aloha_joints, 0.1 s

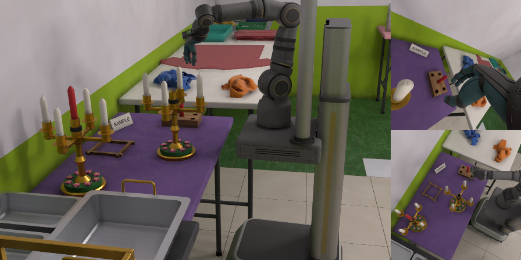R joints -35 -19 -11 113 -40 78 81, 381 20 1032, 1 1 -100, 63 -78 0, 33, tips 13 17 104, 20 63 105, 5 62 105. Torso joints 427. Camera -139 1783 1460, 26 -89 -36, -96 -27 -4
[-0.615, -0.335, -0.196, 1.966, -0.700, 1.359, 1.415, 0.41, 0.013, 0.017, 0.104, 0.020, 0.063, 0.105, 0.005, 0.062, 0.105, 0.427]

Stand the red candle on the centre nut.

[-0.546, -0.311, -0.339, 2.064, -0.735, 1.127, 1.303, 0.41, 0.013, 0.016, 0.104, 0.020, 0.063, 0.105, 0.005, 0.062, 0.105, 0.427]
